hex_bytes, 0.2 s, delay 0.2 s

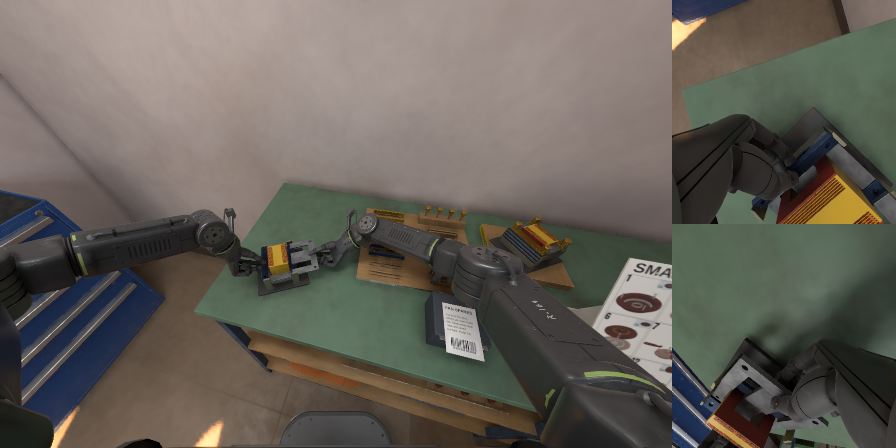R -74 556 408, -98 0 -19, 0 100 2, 1, tips 11 33 104, 19 46 105, 4 46 105, -9 36 47, -18 35 43. L -217 550 370, 74 64 19, 63 -76 12, 1, tips 12 -32 104, 19 -46 105, 5 -45 105, -9 -36 47, -18 -35 43. Base. Head 0 46. Camera 1463, 0 72 69, 100 0 0

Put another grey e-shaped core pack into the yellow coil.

80181383B7EA7D880AFFF80080080080080080080080080080080080080080080080380480380280A7F6FFF800800800800800800800800800800800800800800800800800800800800
